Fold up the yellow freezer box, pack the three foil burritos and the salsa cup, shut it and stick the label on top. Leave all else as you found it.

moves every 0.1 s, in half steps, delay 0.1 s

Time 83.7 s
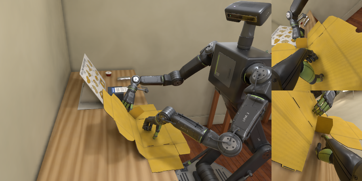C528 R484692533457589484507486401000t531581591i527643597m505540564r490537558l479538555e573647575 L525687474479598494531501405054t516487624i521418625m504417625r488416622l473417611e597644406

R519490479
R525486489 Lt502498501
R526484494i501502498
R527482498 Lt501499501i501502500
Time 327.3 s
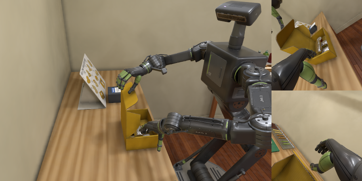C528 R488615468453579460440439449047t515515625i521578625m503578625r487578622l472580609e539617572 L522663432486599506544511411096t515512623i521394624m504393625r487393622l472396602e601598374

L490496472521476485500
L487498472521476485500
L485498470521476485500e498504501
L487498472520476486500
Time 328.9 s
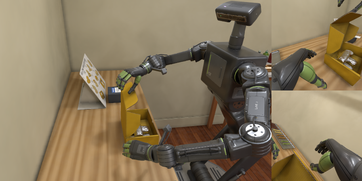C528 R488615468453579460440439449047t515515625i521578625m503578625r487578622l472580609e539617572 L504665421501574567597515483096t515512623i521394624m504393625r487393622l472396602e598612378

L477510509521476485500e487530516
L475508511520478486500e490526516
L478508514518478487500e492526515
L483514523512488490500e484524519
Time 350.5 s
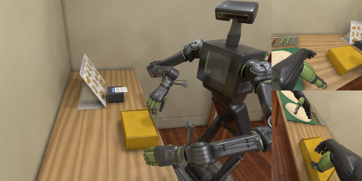C528 R530655487490599494431489428035t516523624i521573625m504574625r487575622l472577609e535630583 L528658411493571570599500510096t515512623i521394624m504393625r487393622l472396602e628610390

R465500595495518512500e526474604
R467498597493518514500
R468498598492518512500
R468500598493518511500
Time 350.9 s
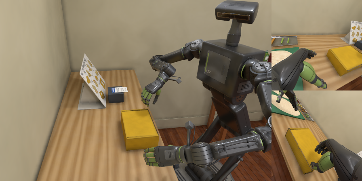C528 R522654505481598491425479438040t515520624i521575625m504574625r487575622l472577609e540626600 L528659410493571570599500510096t515512623i521394624m504393625r487393622l472396602e628610390

R465500598495518512500
R465498595493518514500
R467498597492518512500
R468498595492518512500
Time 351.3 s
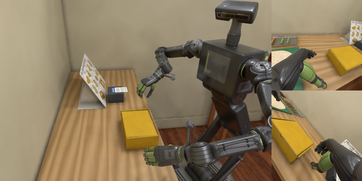C528 R513654529469594489419468452040t515520624i521575625m504574625r487575622l472577609e555610625 L528659410493571570599500510096t515512623i521394624m504393625r487393622l472396602e628611390

R467498597493520514500
R468500595493518511500
R467500594493518511500
R467500597492520512500
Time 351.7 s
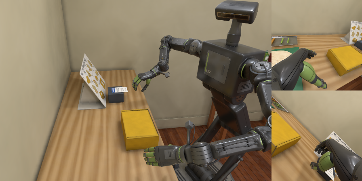C528 R505654550459591488416458465040t515520624i521575625m504574625r487575622l472577609e564591634 L528658411493571570599500510096t515512623i521394624m504393625r487393622l472396602e628611390

R467498597492520512500
R467498597493518514500
R467498594493518514500e520466504
R470498588493518511500e520482504
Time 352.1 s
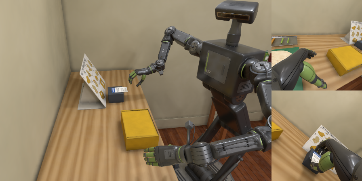C528 R496654571449585490417448479040t515520624i521575625m504574625r487575622l472577609e569579636 L527659410493571570599500510096t515512623i521394624m504393625r487393622l472396602e628611390

R483498554495512507500e511492504
R494498518
hold
hold
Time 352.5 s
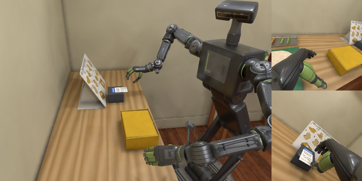C528 R493654581445583491418444487040t515519624i521575625m504574625r487575622l472577609e571578637 L527658411493571570599500510096t515512623i521394624m504393625r487393622l472396602e628610390

hold
hold
R504498499
R503498497
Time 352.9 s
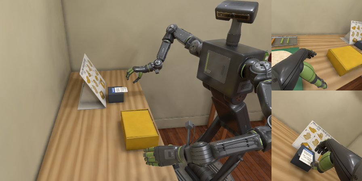C528 R493654581445583491418444487040t515519624i521575625m504574625r487575622l472577609e571578637 L527658411493571570599500510096t515512623i521394624m504393625r487393622l472396602e628610390

hold
hold
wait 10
R503516500499500514500
R503534500496500527500
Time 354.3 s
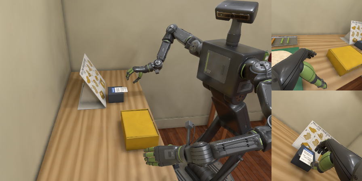C528 R492654580444582491419443487040t515520624i521575625m504574625r487575622l472577609e570580637 L527658411493571570599500510096t515512623i521394624m504393625r487393622l472396602e628610390

R504542499493500532500
R504542502494500534500
R503542500496500532500
R502540499496500529500
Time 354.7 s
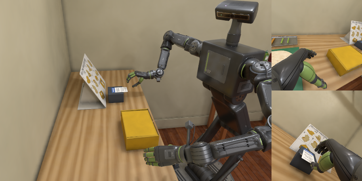C528 R492663580426566488435425489040t515519624i521575625m504574625r487575622l472577609e564596634 L527659411493571570599500510096t515512623i521394624m504393625r487393622l472396602e628610390

R499536498495500528500
R493530498497500524500
R485522497499500517500
R476512497499500508500
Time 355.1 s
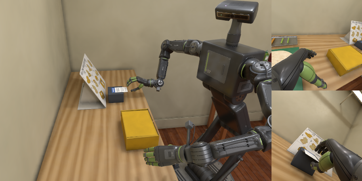C528 R490671580414550486451413492040t515519624i521575625m504574625r487575622l472577609e562610630 L527658411493571570599500510096t515512623i521394624m504393625r487393622l472396602e628610390

R469506495
R468502493
R482500497500502500500
hold
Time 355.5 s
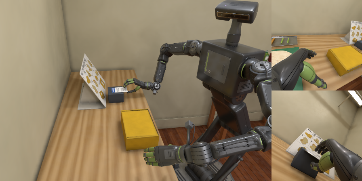C528 R484672579413547486453412492040t515519624i521575625m504574625r487575622l472577609e561613628 L527658411493571570599500510096t515512623i521394624m504393625r487393622l472396602e628610390

hold
hold
hold
R500498500t500502500i500498500m500497500r500497500l500497500
Rt500505500i500495500m500495500r500494500l500494500
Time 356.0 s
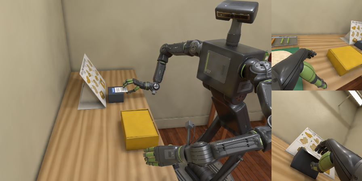C528 R484672579413547486453412492039t515520624i521574625m504574625r487574622l472576609e561613628 L528658410493571570599500510096t515512623i521394624m504393625r487393622l472396602e628610390

Ri500495500m500495500l500494500
Rt500504500i500495500m500495500r500494500l500494500
Rt500504500i500495500m500495500r500494500l500495500
Ri500495500m500495500r500494500l500495500
